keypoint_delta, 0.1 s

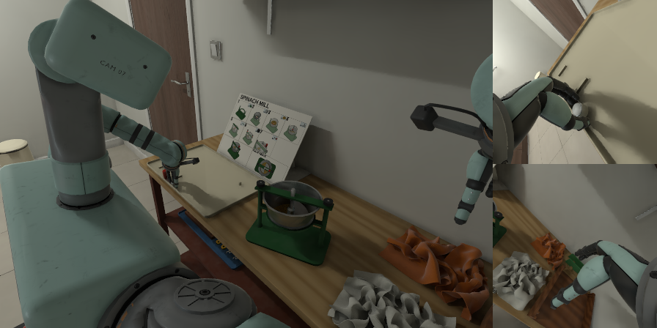R 308 232 307, 0 100 0, 76 0 65, 81, tips 13 -10 103, 18 89 104, 3 89 105. L -279 609 923, 0 100 0, 49 0 -87, 37, tips 12 -14 105, 18 -63 105, 3 -64 105. Base. Camera 629, 0 50 87, 100 0 0

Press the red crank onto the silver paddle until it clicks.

R500500500500500501500500501 L500501500495499509505499492t500494500i500504501m500505500 B500500500
